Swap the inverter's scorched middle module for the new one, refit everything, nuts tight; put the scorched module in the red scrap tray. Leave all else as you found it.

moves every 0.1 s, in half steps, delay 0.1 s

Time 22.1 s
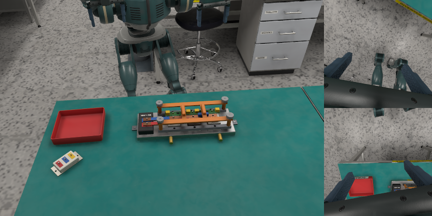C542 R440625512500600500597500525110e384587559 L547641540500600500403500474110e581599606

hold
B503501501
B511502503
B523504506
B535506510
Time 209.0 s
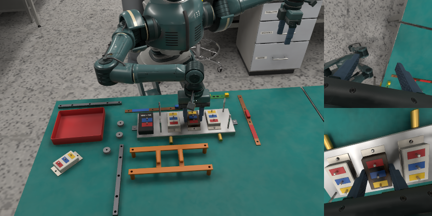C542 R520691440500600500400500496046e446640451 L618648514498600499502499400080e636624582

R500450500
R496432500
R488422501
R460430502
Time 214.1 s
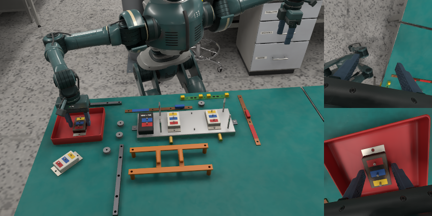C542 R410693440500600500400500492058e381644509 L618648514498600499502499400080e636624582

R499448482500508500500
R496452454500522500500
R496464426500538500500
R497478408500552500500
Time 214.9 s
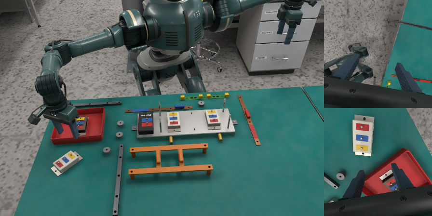C542 R409681415501600501408500540058e391641486 L618648514498600499502499400080e636624582

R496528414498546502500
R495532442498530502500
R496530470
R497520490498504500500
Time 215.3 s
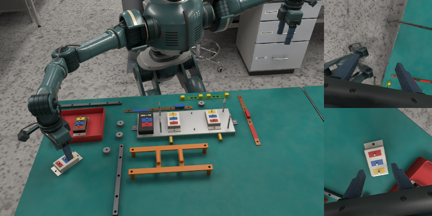C542 R408686398500600501427500568058e403640472 L618648514498600499502499400080e636624582

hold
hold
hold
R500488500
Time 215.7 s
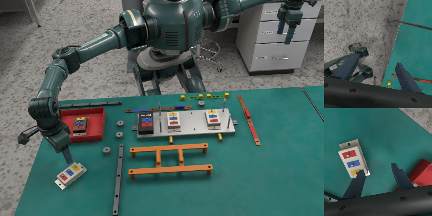C542 R408688397500600500427500568058e403640472 L618648514498600499502499400080e636624582

R500474500
R500464498
R500468500
R500480500
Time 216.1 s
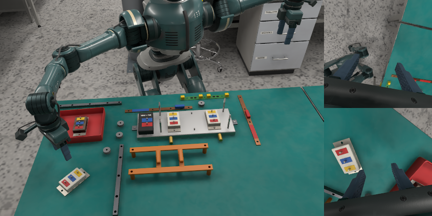C542 R408683397500600500427500568058e404639471 L618648514498600499502499400080e636624582

hold
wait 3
B500500501
B501497511
B501493526
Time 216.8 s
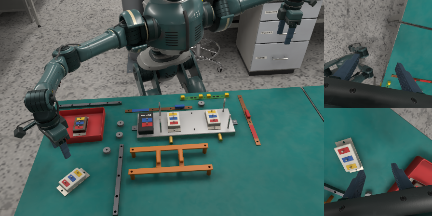C542 R408681397500600500427500568058e404638471 L618648514498600499502499400080e636624582

B502490537
B502491535
B501495521
hold
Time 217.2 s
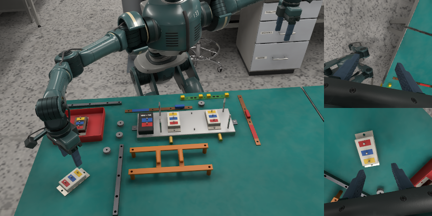C542 R420681387500600500421500562058e410638461 L619648522498600499511499401080e631624591

hold
hold
hold
hold
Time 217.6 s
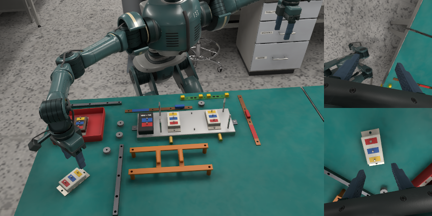C542 R422681386500600500421500561058e411638459 L619648523498600499512499401080e631624593

R492498499500502500500
R483500495500504500500
R469514491500506500500
R463532488500510500500
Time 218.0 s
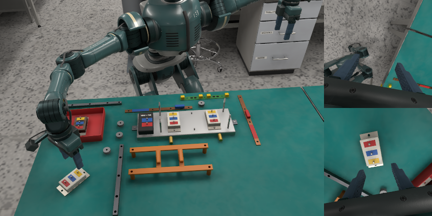C542 R420681386501600500422500562058e411638459 L619648523498600499512499401080e631624592

R473538492
R486530496500504502500
R496516499500502502500
hold
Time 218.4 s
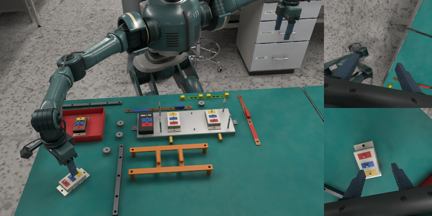C542 R415688384500600500425500566058e412640459 L619648523498600499512499401080e631624592

hold
hold
R505494491
R511490479500498500500
R516498472
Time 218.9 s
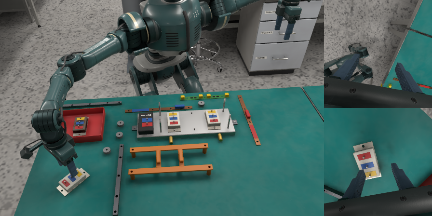C542 R415688384500600500425500566058e412640458 L619648523498600499512499401080e631624592

R514508474500498500500
R508508485
hold
hold
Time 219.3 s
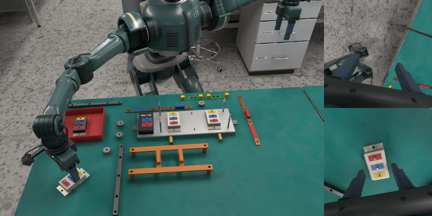C542 R418688379500600500424500565058e420640454 L619648523498600499512499401080e631624593

hold
hold
R500508498
R500518498
R500528498
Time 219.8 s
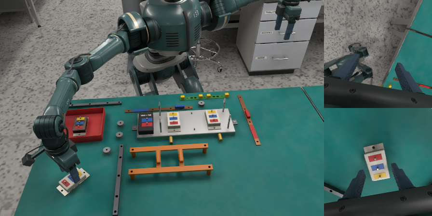C542 R418689379500600500424500565058e420640454 L619648523498600499512499401080e631624592

R500532500
R500528500
R500522500
hold
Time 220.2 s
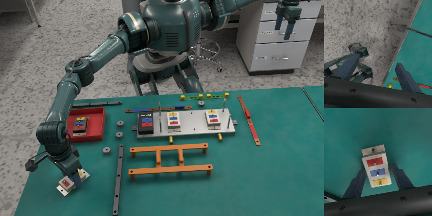C542 R418695379500600500424500565058e420642454 L619648523498600499512499401080e631624593

hold
hold
R500500500500500500478
hold
hold
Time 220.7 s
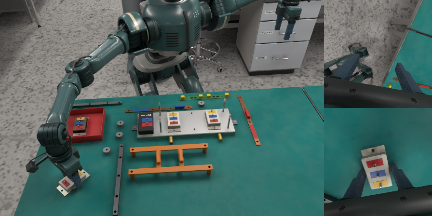C542 R418696379500600500424500565052e420643454 L619648523498600499512499401080e631624593

hold
hold
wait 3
R500482500
R500462500
